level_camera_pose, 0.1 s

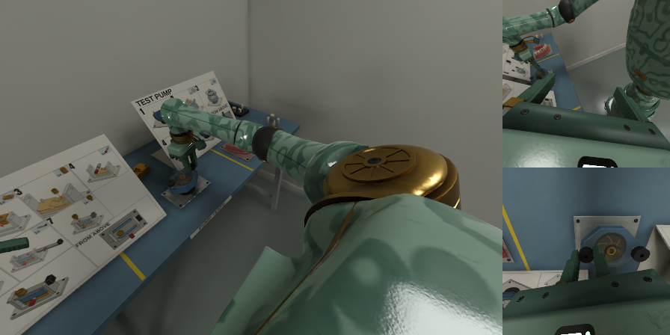R -217 469 499, 0 100 0, -38 0 -92, 25. L -298 274 62, 72 46 52, 39 35 -85, 110. Base. Camera 553, 0 69 73, 100 0 0
R446617375500600500462500408025 L425569265572546552539535415110 B500500500

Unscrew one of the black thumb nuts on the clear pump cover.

R446617375500600500511500401000 L426569265
